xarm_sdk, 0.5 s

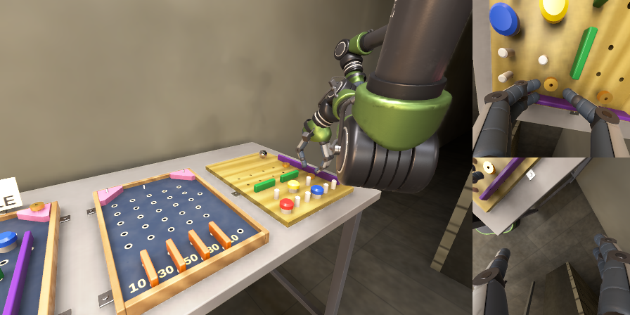R 685 -53 185, 0 0 -100, 100 0 0, 126, tips 0 -75 146, 12 74 147, -12 74 147. L 527 127 48, 0 0 -100, 76 65 0, 34, tips 0 26 145, 12 -25 146, -12 -25 147. Base. Camera -129 412 336, 93 -5 -36, -5 -100 0
right.set_servo_cartesian([685.3, -52.6, 185.4, -179.8, 0.1, 90.0])
right.set_gripper_position(850)
right.move_thumb(0.0, -74.8, 145.6)
right.move_index(11.5, 73.6, 146.7)
right.move_middle(-11.5, 73.6, 146.7)
left.set_servo_cartesian([526.9, 126.9, 48.3, -180.0, -0.1, 130.2])
left.set_gripper_position(231)
left.move_thumb(0.0, 26.5, 145.5)
left.move_index(11.5, -24.8, 146.4)
left.move_middle(-11.5, -24.9, 146.5)
base.move(0.0, 0.0, 0.0)

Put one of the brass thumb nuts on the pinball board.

right.set_servo_cartesian([685.5, -52.2, 185.3, -179.8, 0.1, 90.0])
left.set_servo_cartesian([526.3, 126.0, 38.5, -180.0, 0.0, 129.9])
left.set_gripper_position(235)
left.move_thumb(0.0, 26.1, 145.3)
left.move_index(11.5, -25.2, 146.5)
left.move_middle(-11.5, -25.3, 146.6)
base.move(0.1, 0.0, 0.0)
